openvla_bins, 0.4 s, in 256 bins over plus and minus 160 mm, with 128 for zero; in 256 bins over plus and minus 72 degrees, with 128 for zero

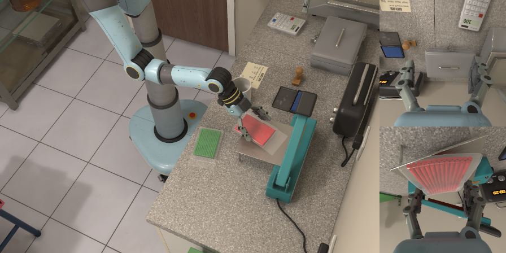R 234 9 1404, 61 69 39, 62 -72 30, 81. L 456 -472 1550, 10 57 82, 44 -76 47, 104. Camera 1298, -10 -57 -82

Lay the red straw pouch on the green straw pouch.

57 122 140 134 153 165 198 128 128 128 128 128 128 255
